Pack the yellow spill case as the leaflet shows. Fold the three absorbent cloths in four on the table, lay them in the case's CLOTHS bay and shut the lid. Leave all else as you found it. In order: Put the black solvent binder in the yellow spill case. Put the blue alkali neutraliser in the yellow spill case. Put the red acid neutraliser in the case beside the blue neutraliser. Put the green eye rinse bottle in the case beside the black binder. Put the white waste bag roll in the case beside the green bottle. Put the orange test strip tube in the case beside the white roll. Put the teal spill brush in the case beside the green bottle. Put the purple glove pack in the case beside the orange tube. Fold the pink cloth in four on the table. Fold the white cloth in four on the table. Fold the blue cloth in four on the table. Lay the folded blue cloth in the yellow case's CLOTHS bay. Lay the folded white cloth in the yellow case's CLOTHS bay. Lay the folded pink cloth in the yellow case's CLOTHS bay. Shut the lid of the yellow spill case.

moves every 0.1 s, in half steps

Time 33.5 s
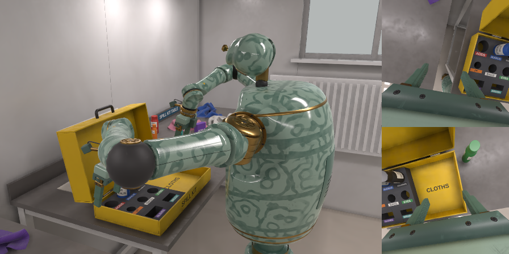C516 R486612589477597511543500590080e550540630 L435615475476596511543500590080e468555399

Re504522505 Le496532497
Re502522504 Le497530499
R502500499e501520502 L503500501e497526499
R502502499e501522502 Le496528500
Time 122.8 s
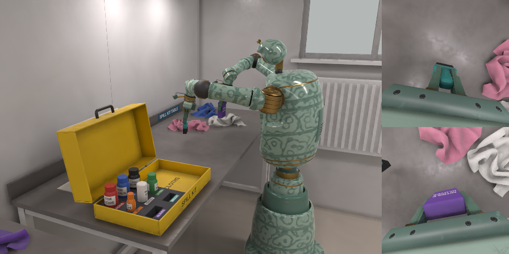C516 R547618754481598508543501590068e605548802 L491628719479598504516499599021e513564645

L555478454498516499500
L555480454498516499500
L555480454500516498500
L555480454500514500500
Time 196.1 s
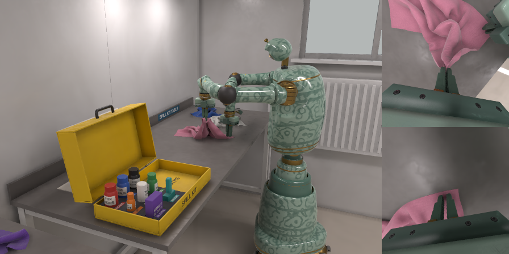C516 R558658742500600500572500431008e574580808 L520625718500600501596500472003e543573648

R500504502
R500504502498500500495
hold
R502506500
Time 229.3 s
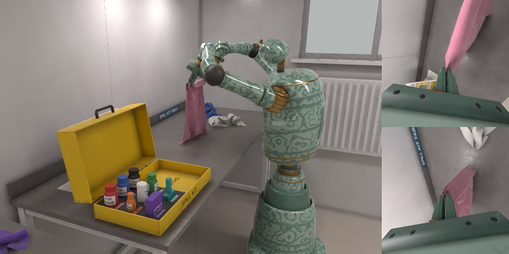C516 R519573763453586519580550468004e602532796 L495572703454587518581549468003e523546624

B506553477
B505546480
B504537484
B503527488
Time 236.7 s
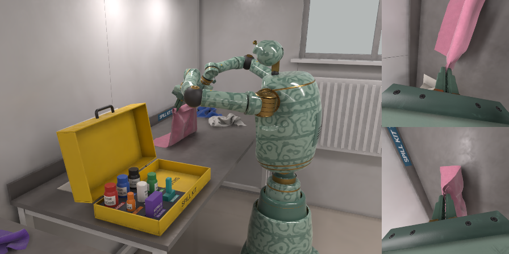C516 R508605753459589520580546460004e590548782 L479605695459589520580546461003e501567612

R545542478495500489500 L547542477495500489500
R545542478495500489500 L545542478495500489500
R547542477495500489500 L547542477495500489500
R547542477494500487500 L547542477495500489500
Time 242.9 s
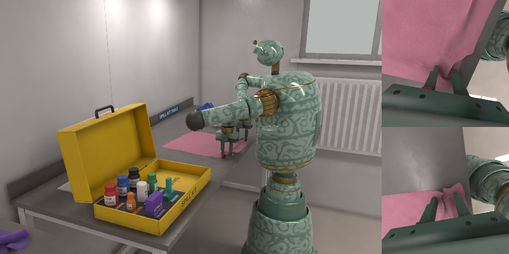C516 R575657720500600500590500456047e587577786 L546657662500600500590500456038e503592604

R507500496 L507498496
R507500496500500500506 L508500498500500500505
R507500496 L506500499
R507500496500500500507 L505500497500500500505
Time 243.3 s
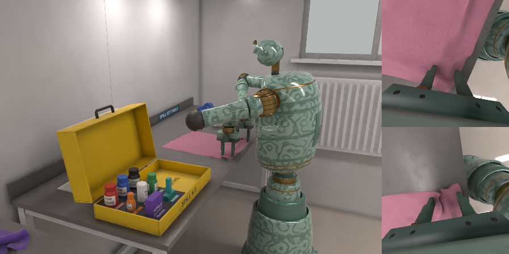C516 R576658719500600500590500456060e587578786 L547657661500600500590500456048e503592605

R505498497 L505500496
R505498497500500500507 L505500497500500500505
R505500497 L507498496
R507500496 L507498496
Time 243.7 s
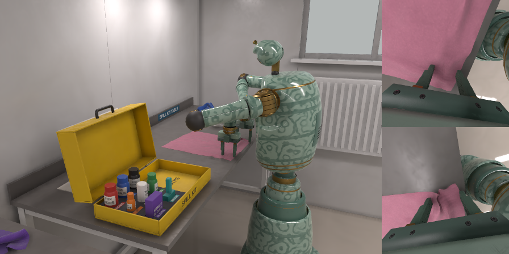C516 R577658718500600500590500456066e587578786 L549657660500600500590500456053e503593605

hold
hold
hold
R493486504 L495486503
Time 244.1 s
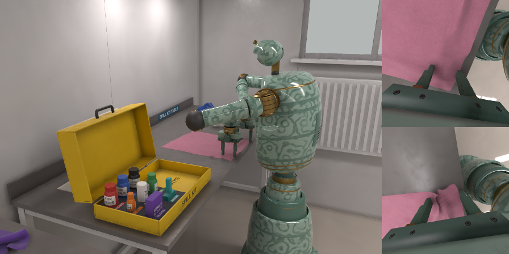C516 R578657718500600500590500456066e586578786 L549657660500600500590500456053e503593605

R484472508 L487472506
R475462512 L478462511
R469462518 L469462513500502500504
R462472523500504500500 L452472517500504500500
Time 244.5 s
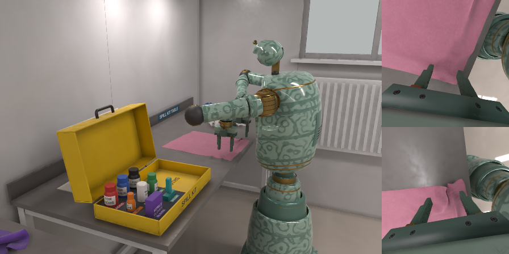C516 R571650722500600500589500455066e589572788 L543649663500600500589500455057e502586604

R458486527500506500500 L441486520500504500504
R455494531500506500500 L435494521499504498500
R453498532500504500503 L431498523500506500503
R453498532500504500500 L428498522500506500500
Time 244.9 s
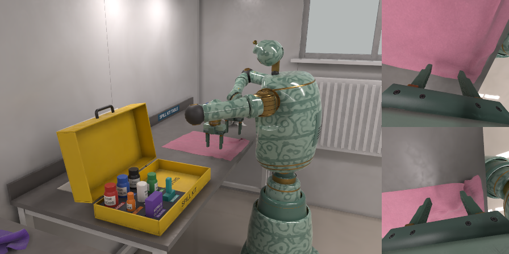C516 R561649728500600499588499452069e592570789 L528649668500600500587499452064e502584601

R452498530502506499500 L430498521500506500503
R454498529503506501500 L432498520501506502500
R455500531501506502500 L433500522501506502503
R457504530500506500500 L436504520501506502500
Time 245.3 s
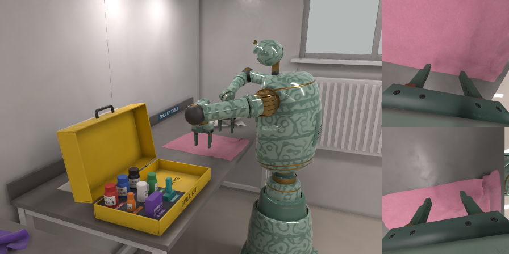C516 R551649735500600500585500448069e592569789 L513649673501600500585499448070e502584601

R461510526500506500500 L444510518501506502500
R474522515 L463524511
R488534508 L482536504
R499536503 L496536500
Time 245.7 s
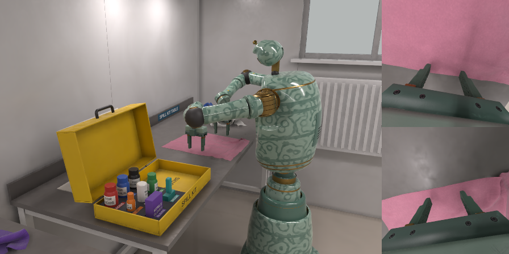C516 R546655738501600500584499446069e591572789 L506654675500600500584500446070e503588603

R502526499 L500526500
R502514499 L502514499
hold
hold
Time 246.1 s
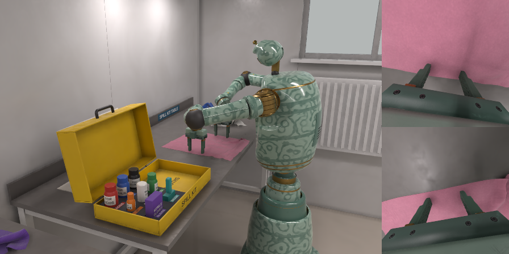C516 R547657738500600500584500446069e590575789 L506657675500600500584500446070e503590603

hold
R500500500 L500500500
R500502500 L500502500
R502504499 L502504499
R502504499 L502504499
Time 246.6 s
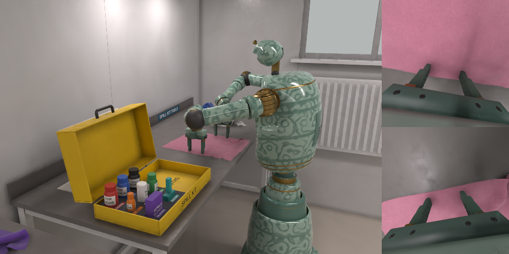C516 R547658738500600500584500446069e590575789 L506658675500600500584500446070e503591603

L502504499
R500504500 L500506500
hold
hold
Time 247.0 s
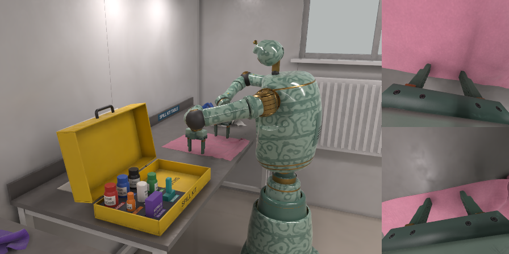C516 R547658738500600500584500446069e590575788 L506658675500600500584500446070e503591603

R500504500 L500504500
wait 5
R500504500500500500497 L502504499500500500497
hold
hold
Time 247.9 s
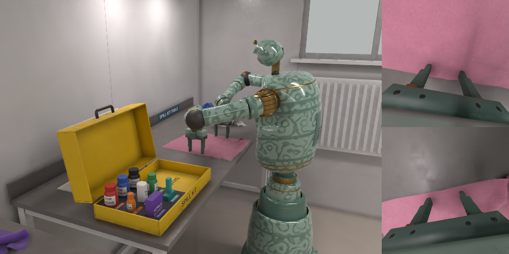C516 R547658738501600500584499446066e590575788 L506658675500600500584500446067e503591603

L500504500500500500497
hold
hold
hold
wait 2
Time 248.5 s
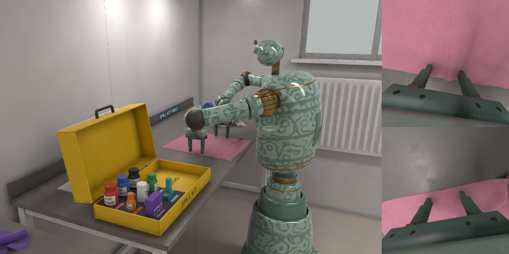C516 R547658738501600500584499446066e590575788 L506658675500600500584500446064e503591603

L499504498500500500503
hold
L500504500500500500497
hold
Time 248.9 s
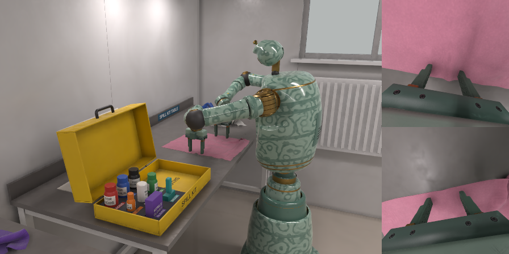C516 R547658738501600500584499446066e590575788 L506658675500600500584500446064e503591603

hold
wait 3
L502504499500500500503
hold
hold
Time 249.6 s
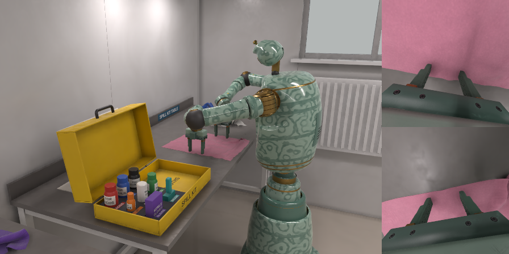C516 R547658738501600500584499446066e590575788 L506658675500600500584500446067e503591603

L500504500500500500497
hold
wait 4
L500504500502500499503
hold
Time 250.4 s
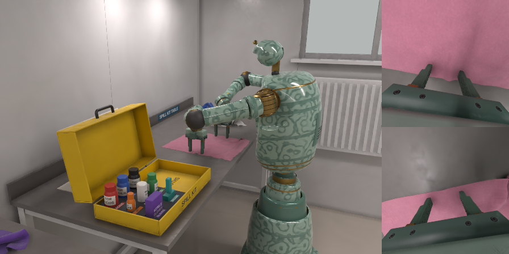C516 R547658738501600500584499446066e590575788 L506658675500600500584500446067e503591603

hold
L502504499500500500497
hold
hold
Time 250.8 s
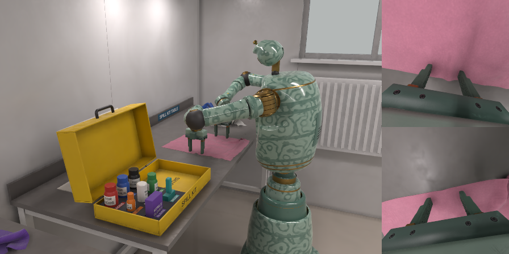C516 R547658738501600500584499446066e590575788 L506658675500600500584500446064e503591603

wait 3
L499504498500500500503
hold
hold
L502504499500500500497
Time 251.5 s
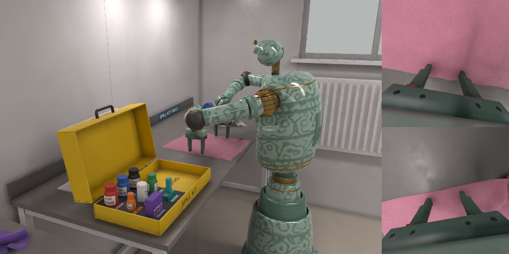C516 R547658738501600500584499446066e590575788 L506658675500600500584500446067e503591603

hold
hold
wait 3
L500504500500500500503
hold
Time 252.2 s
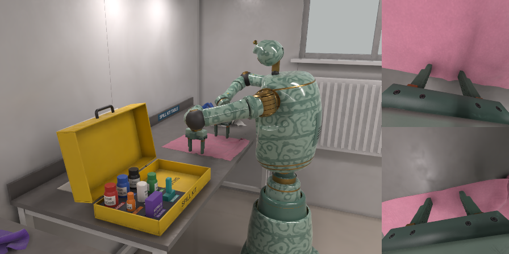C516 R547658738501600500584499446066e590575788 L506658675500600500584500446067e503591603

L502504499500500500497
hold
hold
hold
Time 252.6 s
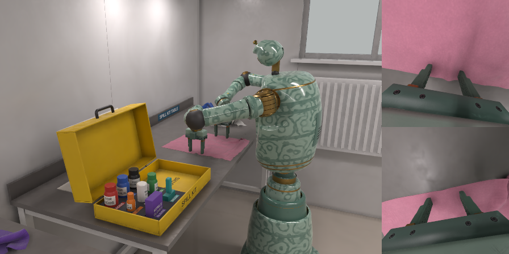C516 R547658738501600500584499446066e590575788 L506658675500600500584500446064e503591603

R499504498501500502496 L499504498500500500497
L499504498500500500496
hold
hold
R500504500500500500496 L500504500500500500497
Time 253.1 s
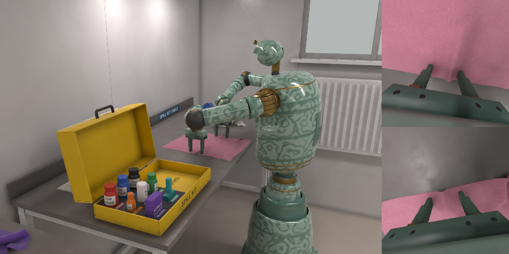C516 R547658738500600500584500446062e590575788 L506658675500600500584500446060e503591603

L499504498500500500508
hold
hold
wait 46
R500504500500500500496 L500504500500500500497
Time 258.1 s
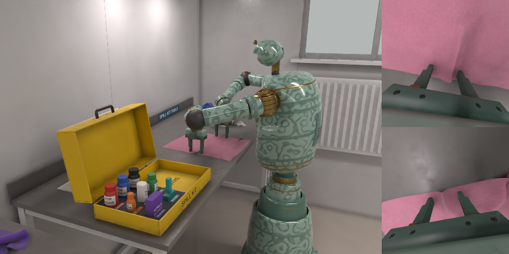C516 R547658738501600500584500446059e590575788 L506658675500600500584500446058e503591603

hold
L501504497500500500497
hold
R500504500501500502496 L500504500500500500497
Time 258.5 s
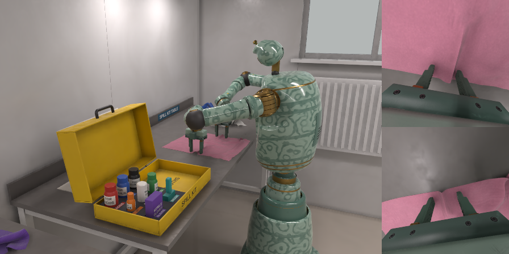C516 R547658738501600500584500446051e590575788 L506658675500600500584500446049e503591603

L500504500
hold
hold
R499504498498500501496 L499504498500500500497
hold
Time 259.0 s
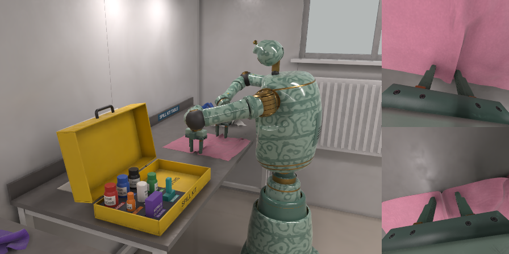C516 R546658738500600500584500446047e590575788 L506658675500600500584500446046e503591603

hold
hold
R500504500500500500496 L501504497500500500497
hold
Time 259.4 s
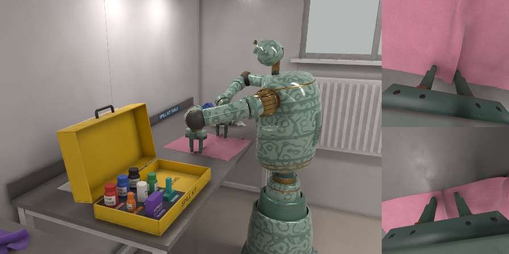C516 R546658738500600500584499446043e590575788 L506658674500600500584500446043e503591603

hold
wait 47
R500504500500500500496 L500504500500500500496
hold
L499504498
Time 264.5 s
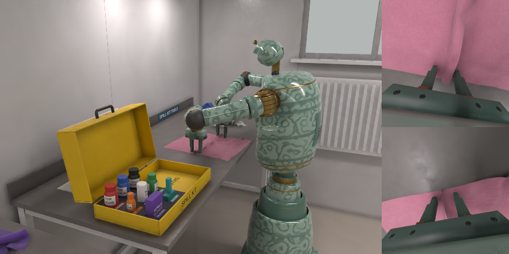C516 R546658738500600500584499446039e590575788 L506658674500600500584500446039e503591603

hold
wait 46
R499504498500500500496 L501504497500500500496
hold
hold
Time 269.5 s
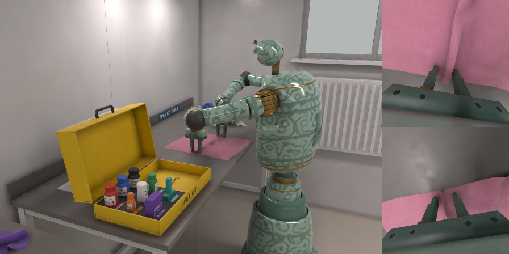C516 R546658737501600500584500446035e589575788 L506658674500600501584500446035e503591602

hold
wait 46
R500504500500500500497 L500504500497500499496
hold
R501504502500500500497 L500504500500500500500
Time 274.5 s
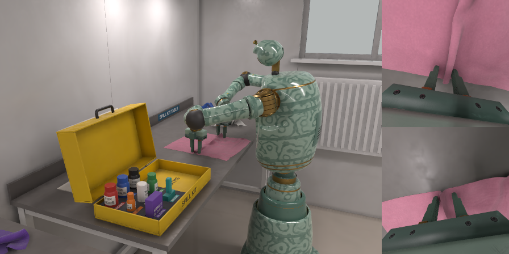C516 R546658737501600500585500447029e589575788 L506658674500600500584500446031e503591603

hold
R500504500500500500497 L502504499500500500496
hold
hold
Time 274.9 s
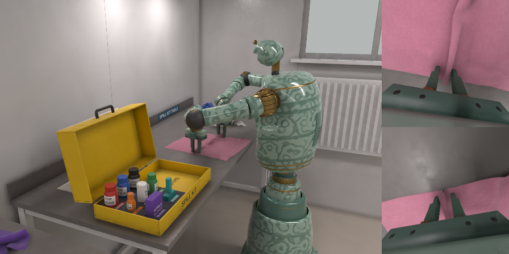C516 R546658738501600500585499447026e589575788 L506658674500600500584500446027e503591603

R503504501
R503504501501502502497 L502504499500500500496
hold
R501504502500500500500
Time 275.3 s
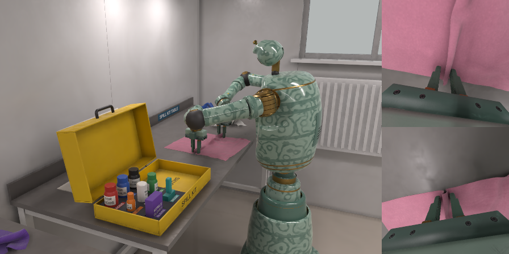C516 R546658738500600500584500446023e590575788 L506658674500600500584500446023e503591603

hold
R501504502500500500497 L503504501499500498496
hold
R501504502500500500497
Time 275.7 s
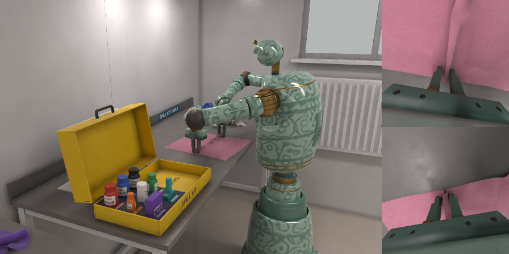C516 R546658738500600500584500446017e590575788 L506658674500600499584500446019e503591603

hold
R501504502500500500497 L500504500500500500496
hold
hold
hold
